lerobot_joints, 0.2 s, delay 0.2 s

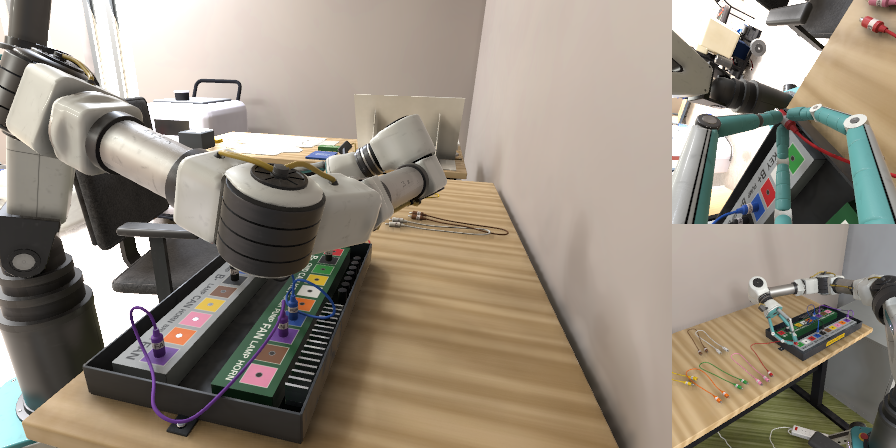R joints 78 57 -68 90 -49 104 -102, 433 -170 80, -63 56 -54, 41 -36 -84, 8, tips 0 -8 198, 10 5 199, -11 5 199. Torso joints 151. Base. Camera 186 -887 346, 44 82 -36, 89 -46 2
{"j1.pos": 78.0, "j2.pos": 57.4, "j3.pos": -68.0, "j4.pos": 89.6, "j5.pos": -49.3, "j6.pos": 104.5, "j7.pos": -102.2, "grip.pos": 5, "thumb_x.pos": 0.0, "thumb_y.pos": -8.3, "thumb_z.pos": 198.3, "index_x.pos": 10.5, "index_y.pos": 4.6, "index_z.pos": 199.3, "middle_x.pos": -11.0, "middle_y.pos": 4.8, "middle_z.pos": 199.3, "t1.pos": 151.4, "forward.pos": 0.0, "left.pos": 0.0, "turn_left.pos": 0.0}

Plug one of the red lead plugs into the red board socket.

{"j1.pos": 76.1, "j2.pos": 57.7, "j3.pos": -68.4, "j4.pos": 88.7, "j5.pos": -50.3, "j6.pos": 104.6, "j7.pos": -104.6, "grip.pos": 0, "thumb_x.pos": 0.0, "thumb_y.pos": -7.2, "thumb_z.pos": 197.9, "index_x.pos": 2.9, "index_y.pos": 3.4, "index_z.pos": 196.5, "middle_x.pos": -2.8, "middle_y.pos": 3.2, "middle_z.pos": 197.0, "t1.pos": 151.4, "forward.pos": 0.0, "left.pos": 0.0, "turn_left.pos": 0.0}
